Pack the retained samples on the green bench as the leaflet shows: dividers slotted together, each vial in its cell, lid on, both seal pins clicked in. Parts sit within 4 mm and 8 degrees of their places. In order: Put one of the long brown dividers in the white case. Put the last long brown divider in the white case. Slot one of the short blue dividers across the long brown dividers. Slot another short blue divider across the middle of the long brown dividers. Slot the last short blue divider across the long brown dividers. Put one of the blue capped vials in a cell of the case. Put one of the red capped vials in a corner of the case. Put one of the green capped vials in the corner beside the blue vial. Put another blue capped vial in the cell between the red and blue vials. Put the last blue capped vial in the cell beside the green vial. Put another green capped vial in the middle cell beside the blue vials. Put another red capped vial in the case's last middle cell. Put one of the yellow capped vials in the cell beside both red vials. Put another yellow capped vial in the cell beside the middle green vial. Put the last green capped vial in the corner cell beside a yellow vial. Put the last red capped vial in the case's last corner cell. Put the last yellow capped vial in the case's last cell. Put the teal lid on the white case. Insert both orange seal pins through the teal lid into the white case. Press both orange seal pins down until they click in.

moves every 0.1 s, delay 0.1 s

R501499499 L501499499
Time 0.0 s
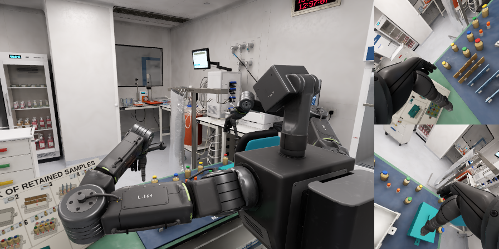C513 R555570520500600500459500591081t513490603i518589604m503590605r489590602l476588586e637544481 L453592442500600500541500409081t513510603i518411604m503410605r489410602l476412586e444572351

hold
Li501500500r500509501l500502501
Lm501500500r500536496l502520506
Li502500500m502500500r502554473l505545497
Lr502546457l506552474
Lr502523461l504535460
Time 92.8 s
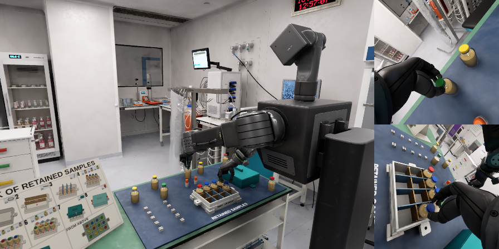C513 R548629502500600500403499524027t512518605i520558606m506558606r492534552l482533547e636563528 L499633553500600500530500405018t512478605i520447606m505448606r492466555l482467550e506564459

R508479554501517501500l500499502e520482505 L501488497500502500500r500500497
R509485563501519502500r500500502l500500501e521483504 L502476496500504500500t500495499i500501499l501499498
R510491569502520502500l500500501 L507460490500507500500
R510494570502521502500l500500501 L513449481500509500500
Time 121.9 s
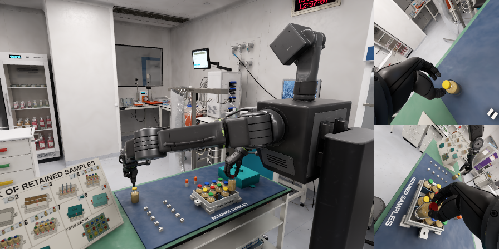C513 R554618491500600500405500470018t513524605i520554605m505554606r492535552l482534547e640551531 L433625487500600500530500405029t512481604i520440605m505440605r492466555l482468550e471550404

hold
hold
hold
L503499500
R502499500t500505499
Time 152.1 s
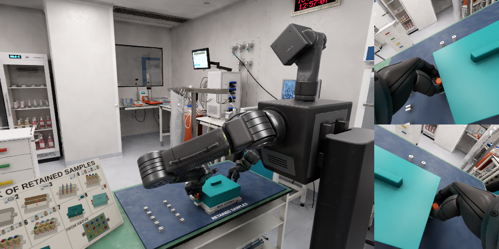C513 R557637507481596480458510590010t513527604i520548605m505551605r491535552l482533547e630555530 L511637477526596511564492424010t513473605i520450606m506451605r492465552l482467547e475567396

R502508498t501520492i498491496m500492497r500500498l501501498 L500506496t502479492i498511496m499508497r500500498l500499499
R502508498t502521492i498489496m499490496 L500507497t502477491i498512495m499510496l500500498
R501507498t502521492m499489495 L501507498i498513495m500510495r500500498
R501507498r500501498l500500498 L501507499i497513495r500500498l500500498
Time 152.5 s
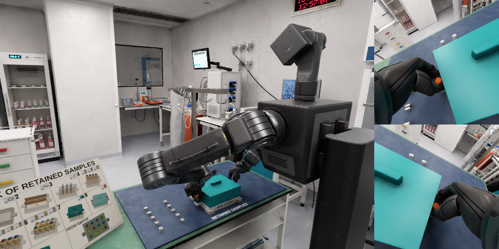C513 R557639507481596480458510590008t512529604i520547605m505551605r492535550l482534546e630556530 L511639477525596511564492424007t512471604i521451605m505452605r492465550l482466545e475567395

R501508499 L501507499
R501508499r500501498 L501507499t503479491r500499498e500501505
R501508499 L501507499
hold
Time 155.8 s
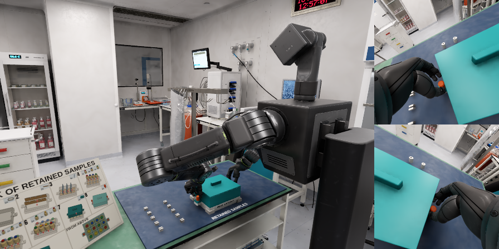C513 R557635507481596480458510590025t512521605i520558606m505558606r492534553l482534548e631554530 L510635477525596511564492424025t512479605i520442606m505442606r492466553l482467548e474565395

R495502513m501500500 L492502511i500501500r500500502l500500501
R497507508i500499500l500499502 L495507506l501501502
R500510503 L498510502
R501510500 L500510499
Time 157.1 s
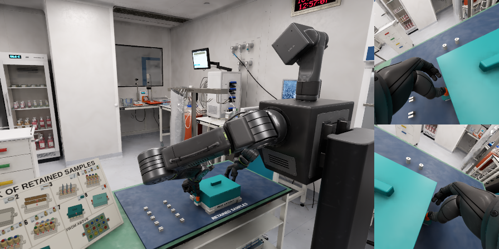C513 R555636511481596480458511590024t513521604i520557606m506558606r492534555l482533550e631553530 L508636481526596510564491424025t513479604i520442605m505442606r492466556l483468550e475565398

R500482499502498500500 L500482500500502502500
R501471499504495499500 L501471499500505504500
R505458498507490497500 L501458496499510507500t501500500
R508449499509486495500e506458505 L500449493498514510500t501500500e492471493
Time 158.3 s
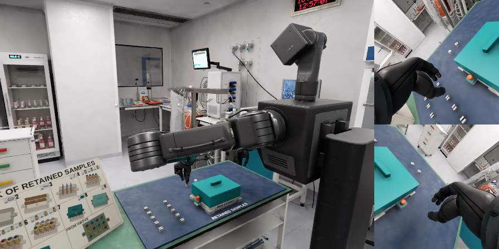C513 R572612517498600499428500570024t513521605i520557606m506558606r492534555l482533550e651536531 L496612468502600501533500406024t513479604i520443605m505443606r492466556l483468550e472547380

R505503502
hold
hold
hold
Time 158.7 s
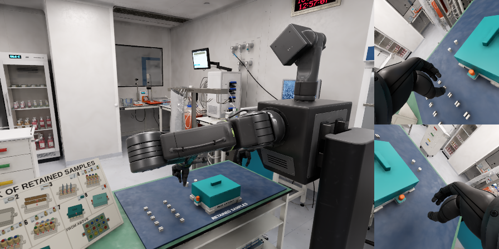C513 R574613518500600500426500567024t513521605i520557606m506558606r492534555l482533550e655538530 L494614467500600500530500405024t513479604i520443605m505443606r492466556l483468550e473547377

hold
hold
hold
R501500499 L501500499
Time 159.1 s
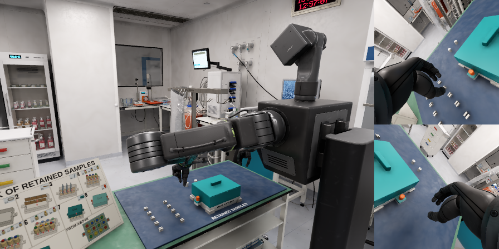C513 R574613518500600500426500567024t513521605i520557606m506558606r492534555l482533550e655538530 L494613466500600500530500405024t513479604i520443605m505443606r492466556l483468550e473547377

hold
hold
hold
hold
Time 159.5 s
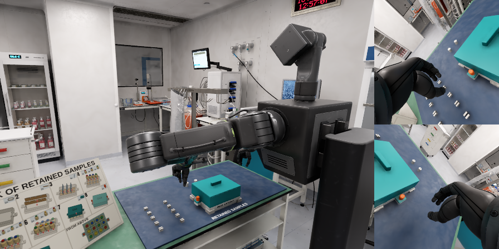C513 R574614518500600500426500567024t513521605i520557606m506558606r492534555l482533550e655538530 L494614466500600500530500405024t513479604i520443605m505443606r492466556l483468550e473547377

hold
hold
hold
hold
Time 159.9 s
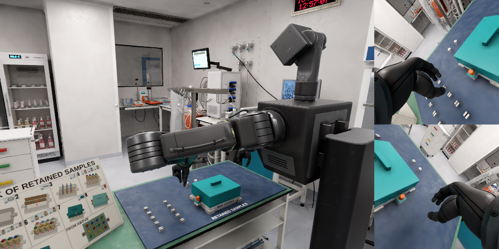C513 R574614518500600500426500567024t513521605i520557606m506558606r492534555l482533550e655538530 L494613466500600500530500405024t513479604i520443605m505443606r492466556l483468550e473547377

done
